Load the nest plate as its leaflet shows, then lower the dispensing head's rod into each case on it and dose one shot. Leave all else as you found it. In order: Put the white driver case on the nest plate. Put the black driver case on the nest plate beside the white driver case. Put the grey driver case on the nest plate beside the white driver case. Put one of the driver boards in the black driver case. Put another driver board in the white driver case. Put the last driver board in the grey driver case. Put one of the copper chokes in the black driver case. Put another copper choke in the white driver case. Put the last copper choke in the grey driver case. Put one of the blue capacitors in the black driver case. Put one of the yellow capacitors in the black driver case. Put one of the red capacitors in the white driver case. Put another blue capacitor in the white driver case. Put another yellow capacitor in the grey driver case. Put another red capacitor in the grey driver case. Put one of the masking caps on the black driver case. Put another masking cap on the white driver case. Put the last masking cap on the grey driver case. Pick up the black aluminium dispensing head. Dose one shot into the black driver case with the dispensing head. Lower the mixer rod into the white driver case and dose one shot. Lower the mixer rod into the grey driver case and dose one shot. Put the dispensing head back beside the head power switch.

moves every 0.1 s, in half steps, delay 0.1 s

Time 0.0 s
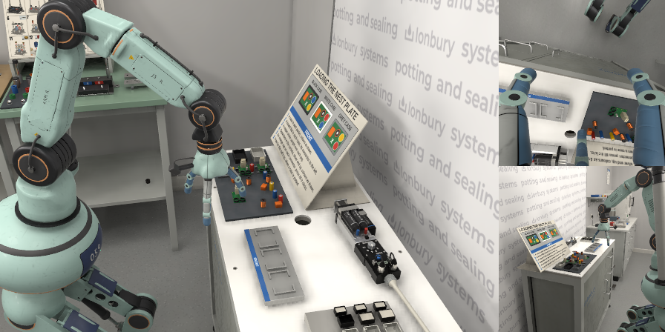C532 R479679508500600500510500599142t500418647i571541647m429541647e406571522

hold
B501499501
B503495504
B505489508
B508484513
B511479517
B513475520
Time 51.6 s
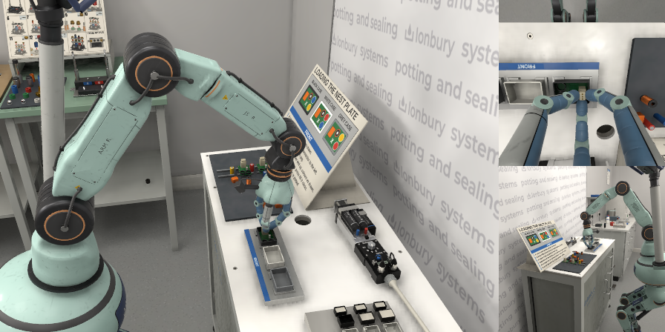C532 R514694502486599499532506594009t500487647i513508647m492504646e455582484

Rt500497500i502501500
Rm495503501
R500490500m496503501
R502474501m496503502
R498464513m498501501
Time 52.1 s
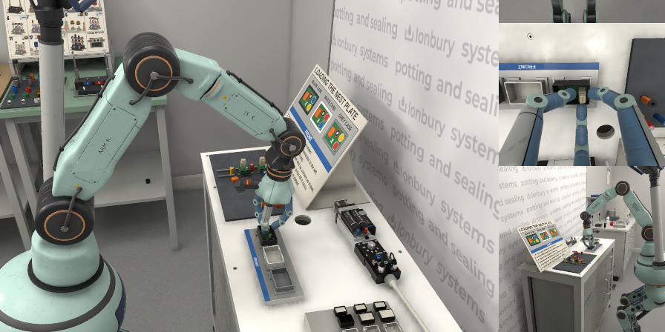C532 R514694502486599499532506594021t500481646i517510647m484509646e454581484

R493460533m501500500
R489466560501500498500
R483480584501500496500
R481492598500500493500
R480498604
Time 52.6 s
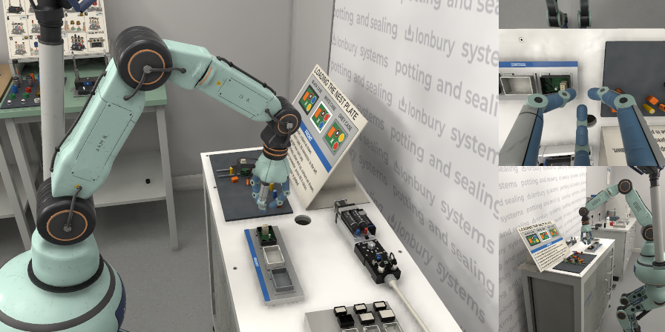C532 R512685514488599499532505594022t500481647i517510647m483510647e450579487

R480500604501500496500
R481500602502500494500
R481500602503500495500
R479500601503500495500
R479502601502500494500
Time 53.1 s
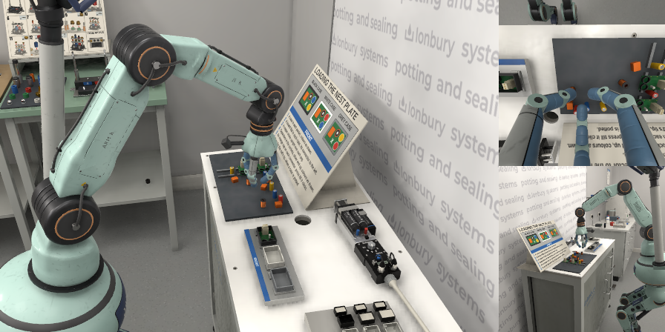C532 R506685542493600499533503594022t500481647i517509647m484510647e449581497

R479500601
R479502601502500494500
R480506599503500492500
R482510589502500494500
R486516579
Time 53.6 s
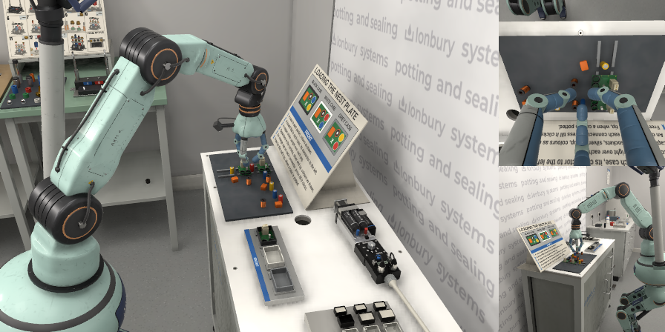C532 R501685569499600499533501594022t500481647i517509647m484510647e450587510

R489522560
R493528536503500499500
R496522517
R499510504
hold
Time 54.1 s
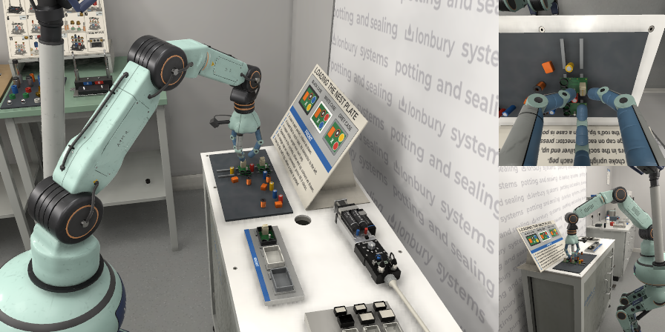C532 R498691583500600500533500594022t500481647i517509647m484510647e451594519

hold
hold
hold
R500508500500502500500t500497500i502501500m498501500
R501516498
R501518498500502500500
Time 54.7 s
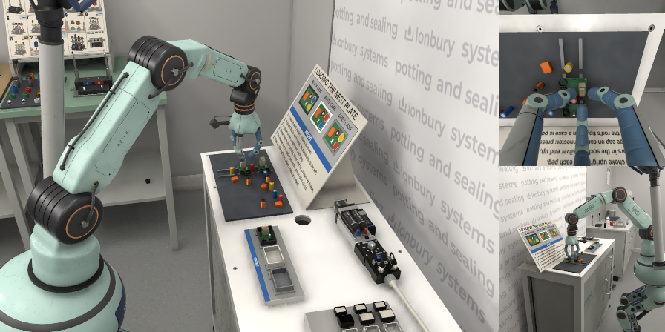C532 R498692583500600500533500594022t500481647i517510647m483510647e451594519

R500514500
hold
R500502500
hold
hold
Rt500505500i495497500m504497500
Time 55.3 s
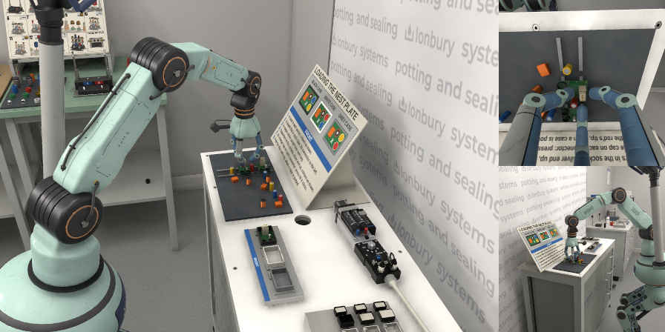C532 R499694583500600500534500594026t500478647i519511647m482511647e452595520

hold
Rt500505500i495497500m504497500
Rt500505500i495497500m505497500
Rt500505500i495497500m505497500
Rt500505500i495497500m505497500
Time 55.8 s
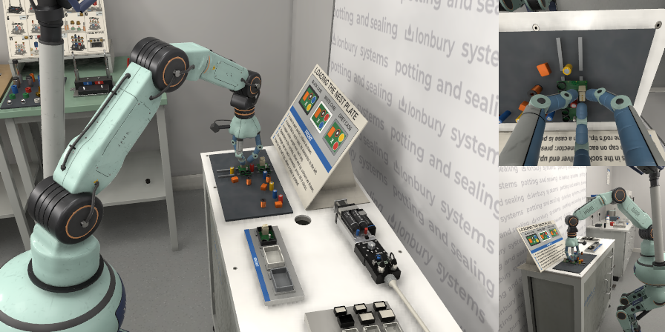C532 R499694583500600500534500594013t500485647i512507647m487507647e452595520

Ri499499499m505497500
Rt500500499m505497500
Rt500502499i497498498m501499499
Rt500505498i492495497m504498497
R500492500t500506498m504498497
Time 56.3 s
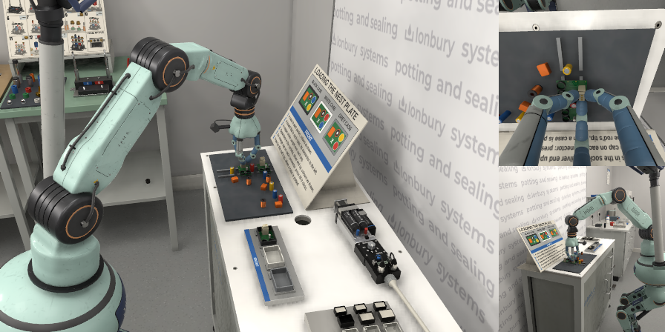C532 R499694583500600500534500594007t500487647i511506647m492505647e452595520

R500474500
R501458491
R505448477i494495496
R510452452m505498497
R514468423i494494496
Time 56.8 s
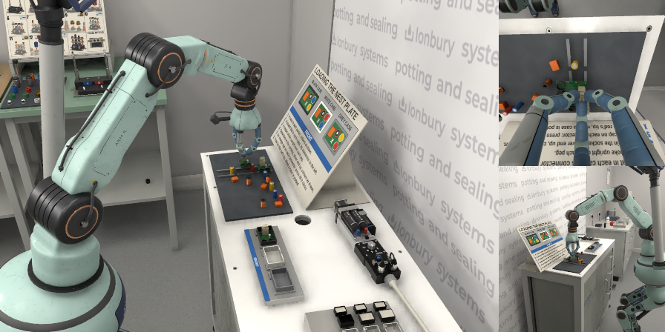C532 R499685580500600500534500594006t500488647i510506647m492504646e450592517

R517484404t500506497
R518494399
R519498398i493494496m505497498
R519500398i492494495m505497497
R519500398499498502500t500506497
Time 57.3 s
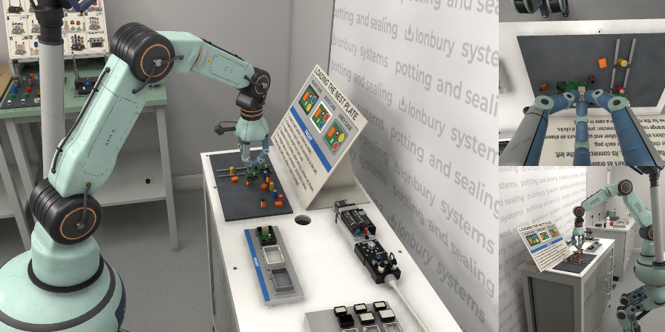C532 R504682554500600501534499594005t500488647i510506647m492504646e447582502

R519498398
R521498399
R519500398498500499500
R518500399
R518500399i493493495
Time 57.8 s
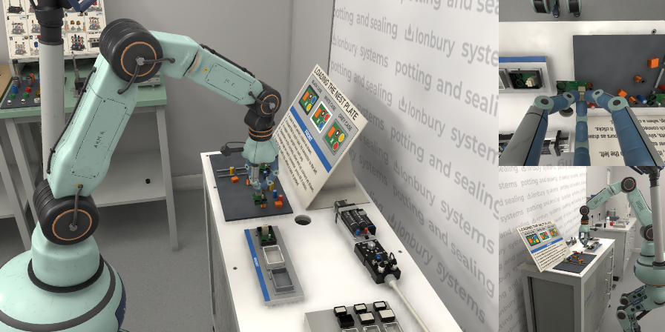C532 R509682526500600501533499594005t500488647i510506647m492504646e444576489

R521500399
R520500401
R518500399498498499500
R518504399
R518510407
